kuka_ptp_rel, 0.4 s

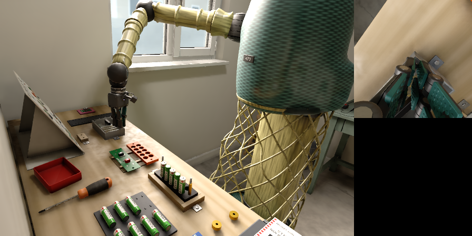R joints 102 43 49 107 -92 -56 112, 695 -231 58, 1 0 -100, 78 63 1, 7. Torso joints 748. Base. Camera 872 729 484, -41 -83 -38, -91 42 6

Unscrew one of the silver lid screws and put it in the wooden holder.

PTP_REL {A1 -0.37, A2 -1.22, A3 0.29, A4 -0.75, A5 0.39, A6 -0.06, A7 -43.29}
GRIP(0.0)
SET_torso({t1 0.8})
